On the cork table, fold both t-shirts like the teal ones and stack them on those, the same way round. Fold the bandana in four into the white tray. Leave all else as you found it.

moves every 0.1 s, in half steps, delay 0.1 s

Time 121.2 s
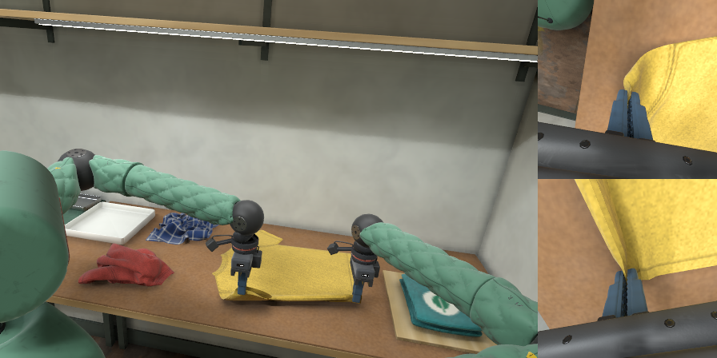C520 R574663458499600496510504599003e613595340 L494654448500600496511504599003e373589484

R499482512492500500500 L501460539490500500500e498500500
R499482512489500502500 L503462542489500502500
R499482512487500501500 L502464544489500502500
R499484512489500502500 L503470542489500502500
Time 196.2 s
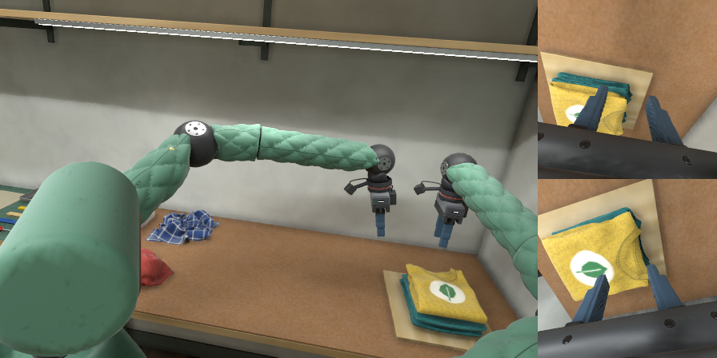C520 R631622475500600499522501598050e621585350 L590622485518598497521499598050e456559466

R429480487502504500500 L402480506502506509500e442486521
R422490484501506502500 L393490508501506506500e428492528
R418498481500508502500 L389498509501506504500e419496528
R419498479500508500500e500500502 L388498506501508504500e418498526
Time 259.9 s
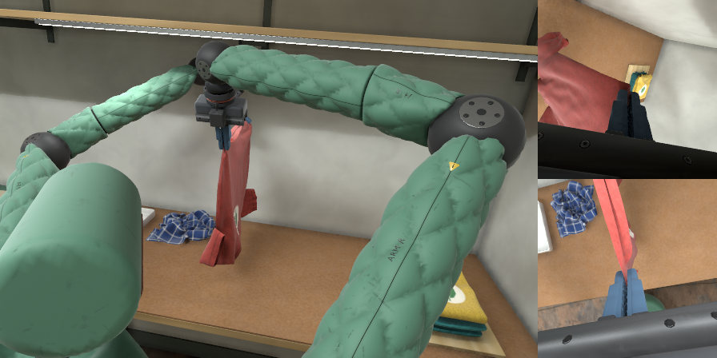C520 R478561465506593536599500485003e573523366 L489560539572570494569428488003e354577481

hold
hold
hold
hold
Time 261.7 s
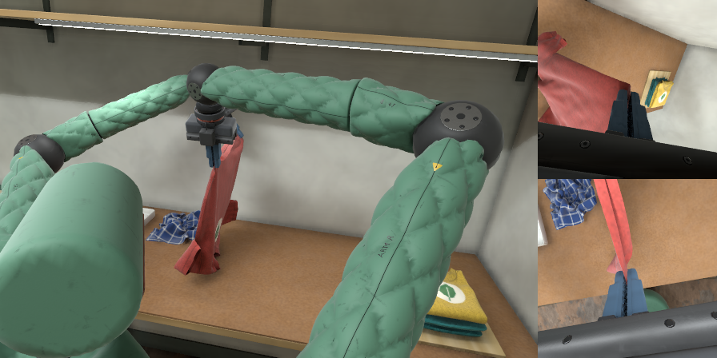C520 R472574465505595532599500485003e571526373 L483574539561579496578439487003e350579480

R544534490495500503500e536532502 L543534492503500513500
R548534489495500503500 L548534489503498515500
R545536490495498503500 L545534490503498515500
R544536490 L545534490503500515500
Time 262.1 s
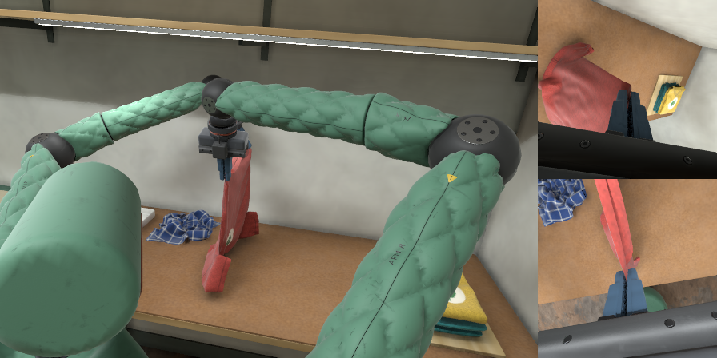C520 R480582464503596528599501485003e578531371 L491582538554584497583447486003e357578482

R543534492495500503500 L543534492503500513500
R541534491 L541532491503500513500
R544536490495500503500e534534496 L543534492503500515500e559494512
R545534490497500503500 L544536490503498515500e561490510
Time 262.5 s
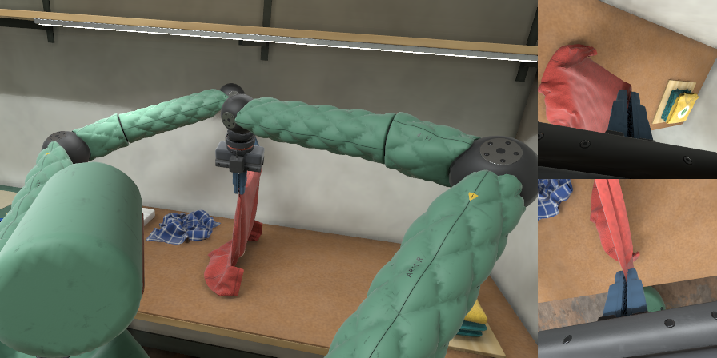C520 R489590463501597525599502486003e587538369 L500590537545589499588456486003e367577485

R545536490497500505500 L544536490503498515500
R544536490497500505500 L543534492503500515500
R543536492497498505500 L543536492503500515500
R543538492497498505500 L544538490503500515500
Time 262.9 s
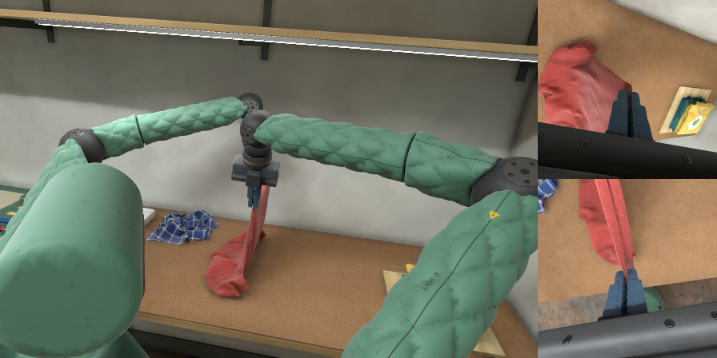C520 R499598461498597523599505486003e595544365 L510598536535594500593466485003e377574486

R542538489497500505500e535542490 L543538492503500515500e568500508
R542538489496500507500e536542488 L544538490503500515500
R544536490496500507500e536544486 L544534490505498515500
R544536490497500505500e533546489 L543536492505498515500
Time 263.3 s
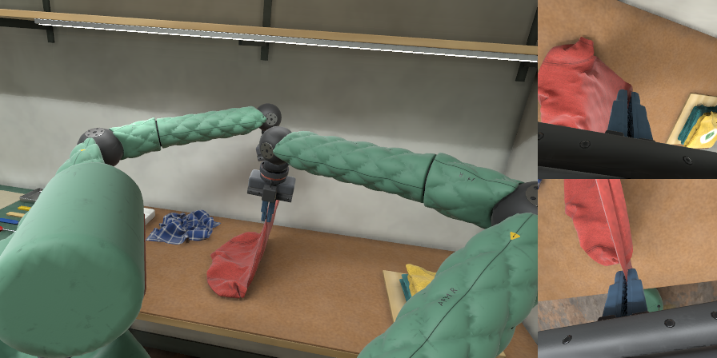C520 R508607460493598520599510486003e603552361 L519607534524597501596476485003e389573487

R545538490497498505500e534546487 L543536492503500515500
R543536492497498505500 L543536492503500515500
R543536492497500505500 L543536492503500515500
R543536492499500506500 L544536490503500515500
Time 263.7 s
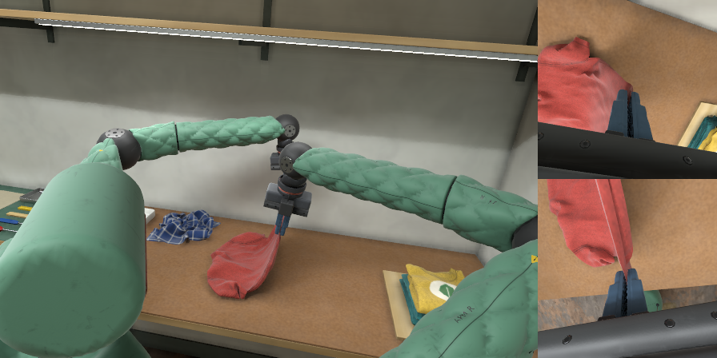C520 R517616459489598518598514487003e610559357 L528615533513599503598487485003e402573487

R543538492499500506500 L544536490503500515500
R543538492498500508500 L544536490503500513500
R541536491496500507500e527542482 L541536493503498513500e580516492
R541536491496498507500 L541536493504498511500e582516491
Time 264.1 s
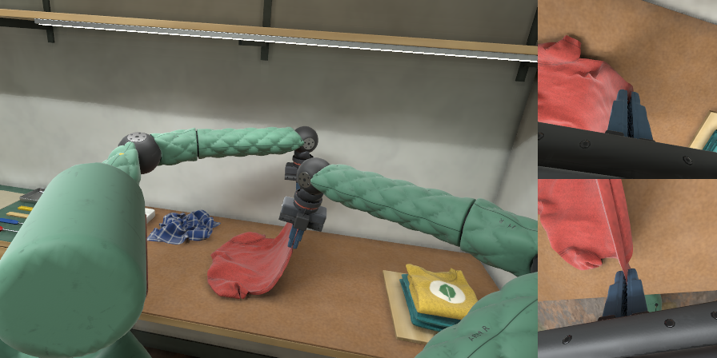C520 R526624457484597516597518487003e616568352 L537624531503600505599498485003e416575487

R541536491499498506500 L541536491504500511500e582522491
R543538492498500508500 L541538491502500511500e585528489
R543538494498500508500 L543538492501500513500e588530486
R541538493498500508500 L541538493503500513500e588532484
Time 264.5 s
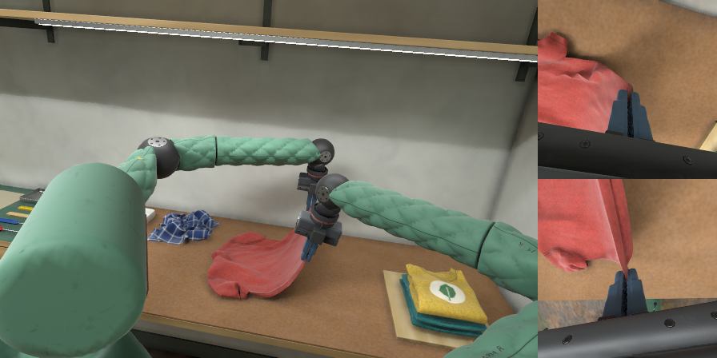C520 R536633456479597514596523487003e621575346 L547632530494600506599506486003e429576485

R541536493499500506500 L541536493503500513500e589532480
R541536491499498506500 L541536493504500511500e589536478
R539536493496498507500 L539536493504500511500e590538476
R539538493496500507500 L539538493504500511500e595540473
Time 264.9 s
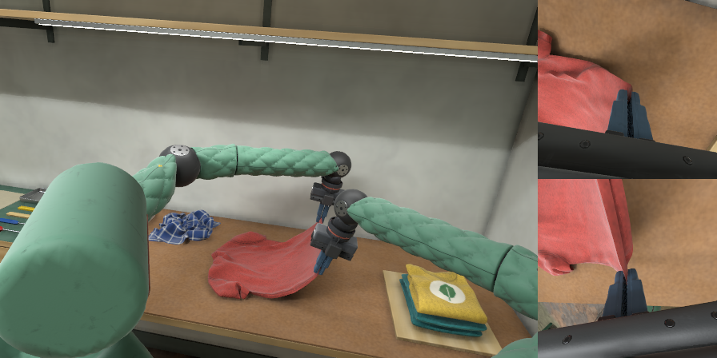C520 R545641455474596513595528487003e626582340 L556641529485599508598516486003e444580481

R539538493499500506500 L541536493502500511500
R541536491499500506500 L541538493501500513500
R541536491498500508500 L539536493503500513500
R543538494498500508500 L541538491503500513500
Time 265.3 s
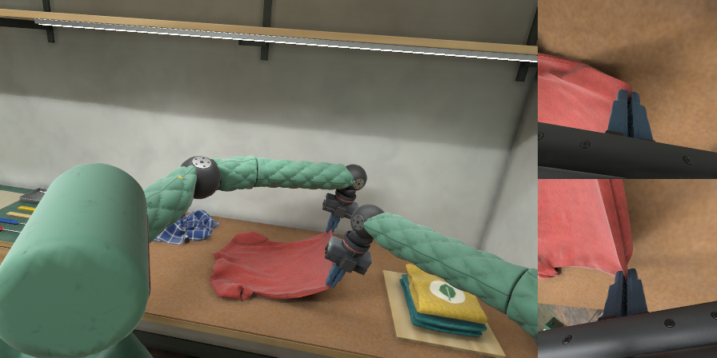C520 R554650453469595511594532487003e629590335 L565650527477597508596524486003e459586476

R543540492498498510500 L543540494503500513500
R543540492498498510500e510538486 L545542494503500513500
R541538491500500508500 L539538493503500513500
R524522495501500504500 L520520492504500509500
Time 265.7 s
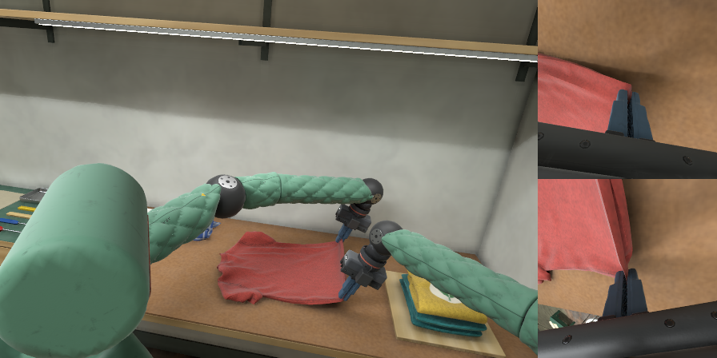C520 R564659451462592509591538487003e632597330 L575659526467594510593534487003e478596466

R507506497 L503504495
hold
hold
hold
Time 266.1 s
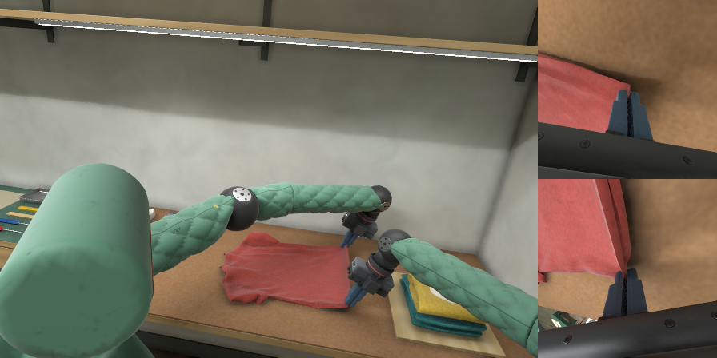C520 R567662451461591509591540488003e633599328 L578662526464593511592538488003e484600461

hold
R500498500
R500498502
hold
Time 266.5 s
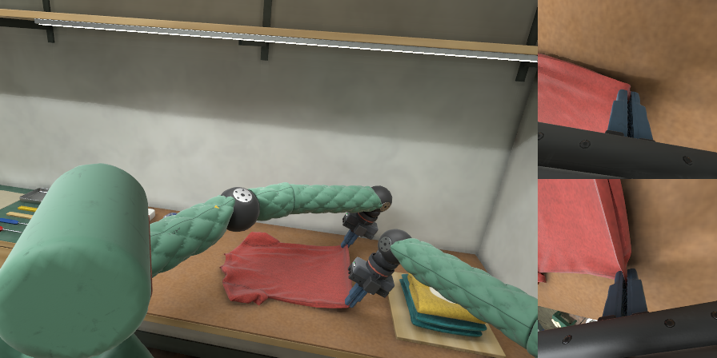C520 R568662451461591509591540487003e633599328 L579662525464592511592538487003e485600461

hold
hold
hold
R496498499500500500527 L495500497498500500527
R496500499
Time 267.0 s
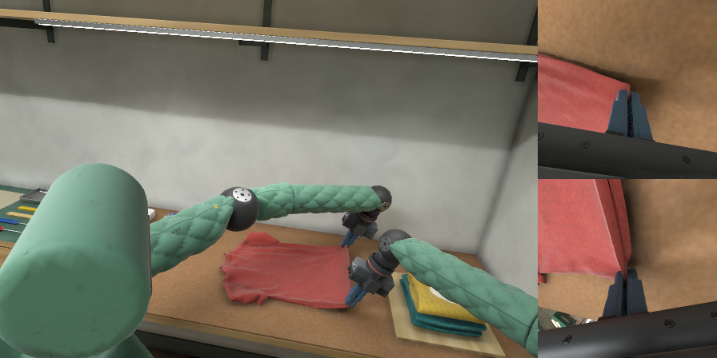C520 R568662451461591509591540487003e633599328 L578662526464593511592538488003e485600461

L494500499
R500496498 L497498497
R511490498499500496500 L506492493501500496500
R521484497498500491500 L516484492500500492500
